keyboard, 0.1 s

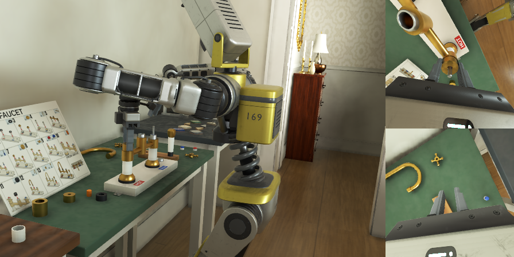R -162 319 1834, -34 91 24, 58 0 82, 24. L -196 347 1333, 0 100 0, 38 0 -92, 35. Base. Camera 502, 1 20 98, 100 -6 0

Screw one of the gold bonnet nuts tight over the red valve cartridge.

L> s1 e12 x35
